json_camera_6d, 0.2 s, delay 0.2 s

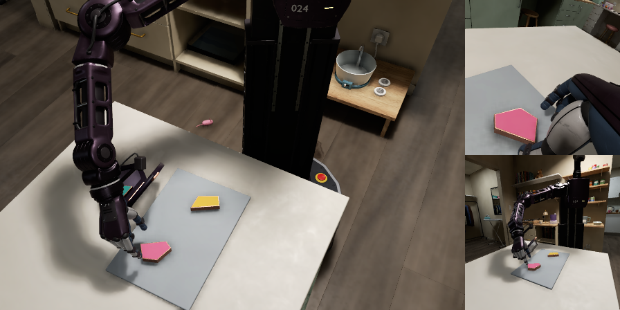R -191 177 898, 38 60 71, -2 77 -64, 34, tips 13 7 104, 12 71 105, 5 37 62, -8 34 56, -18 33 50. Base. Camera 855, 0 -64 -77
{"arm": {"position": [-0.191, 0.177, 0.898], "rotation": [0.927, -0.228, -0.299, -0.016, 0.769, -0.638], "gripper": 0.034, "thumb": [0.013, 0.007, 0.104], "index": [0.012, 0.071, 0.105], "middle": [0.005, 0.037, 0.062], "ring": [-0.008, 0.034, 0.056], "little": [-0.018, 0.033, 0.050]}, "base": [0.000, 0.000, 0.000]}

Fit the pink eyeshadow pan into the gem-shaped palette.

{"arm": {"position": [-0.180, 0.183, 0.899], "rotation": [0.927, -0.227, -0.298, -0.017, 0.769, -0.639], "gripper": 0.034, "thumb": [0.013, 0.008, 0.104], "index": [0.013, 0.072, 0.105], "middle": [0.005, 0.037, 0.062], "ring": [-0.008, 0.034, 0.056], "little": [-0.017, 0.032, 0.049]}, "base": [0.000, 0.000, 0.000]}
